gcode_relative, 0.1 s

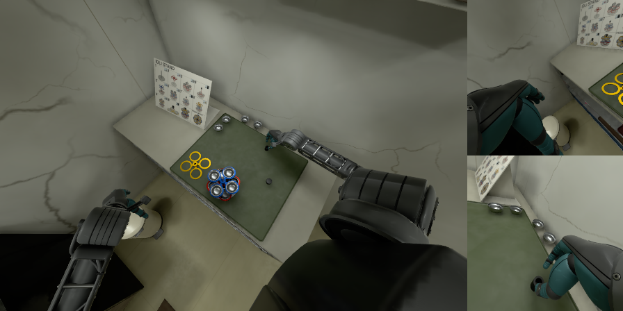R 348 -532 907, 11 14 -98, 75 -66 0, 20, tips 15 22 124, 15 71 125, 7 44 74, -10 40 66. L 527 102 1107, 0 0 -100, -100 0 0, 96, tips 15 12 123, 21 -106 124, 4 -106 125, -13 -107 122. Base. Camera 201 -48 1673, 29 -35 -89, -76 -65 0

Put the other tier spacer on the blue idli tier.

T1 G91 G1 X0.0 Y0.0 Z0.0 A0.0 B0.0 C0.0 S20.1
